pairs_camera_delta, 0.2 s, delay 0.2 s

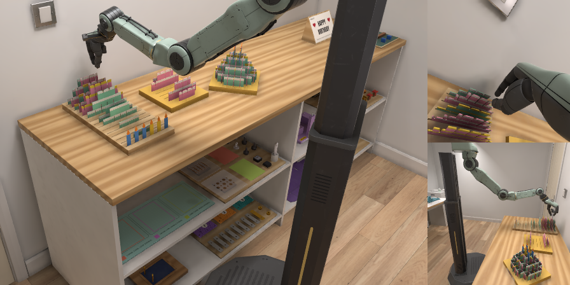R -461 -314 1737, -12 77 63, -56 -58 60, 0, tips 20 43 148, 22 69 150, 8 52 89, -14 48 79. Base. Camera 914, 4 -83 -56

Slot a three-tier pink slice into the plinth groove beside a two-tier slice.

position x=-18 y=+18 z=+9 rotation rx=+0.2 ry=+0.0 rz=+0.2 thumb thumb_x=+0 thumb_y=+0 thumb_z=+0 middle middle_x=+0 middle_y=+0 middle_z=+0 ring ring_x=+0 ring_y=+0 ring_z=+0 | base forward=+0 left=+0 turn_left=+0.0
